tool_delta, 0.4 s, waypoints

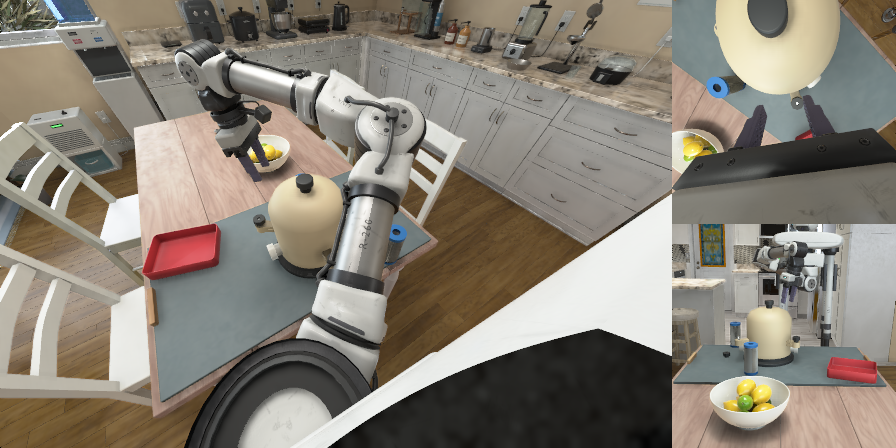R -191 336 476, 21 98 -1, -10 1 -99, 52. Base. Head -27 49. Camera 655, 0 75 66, 100 0 0

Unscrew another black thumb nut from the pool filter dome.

R441518571504499478500 E500500
